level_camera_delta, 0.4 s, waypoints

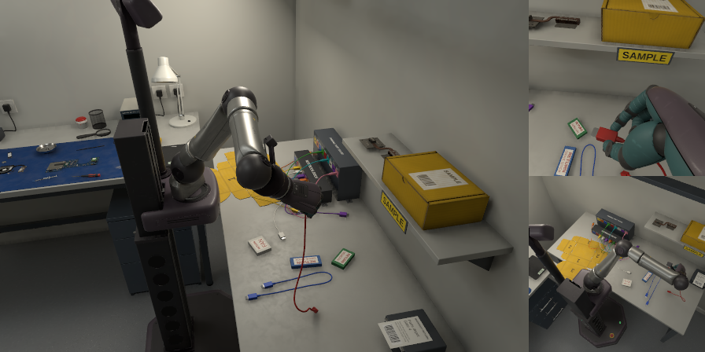R 85 603 821, 5 86 51, 100 0 -9, 5, tips 16 33 125, 15 60 126, 7 45 66, -10 42 58, -22 41 53. Base. Camera 1819, -2 53 85, 100 4 0

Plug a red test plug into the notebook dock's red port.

R497389527495504500495t500508498i501493498m500500500r500500500l500500501 B500500500
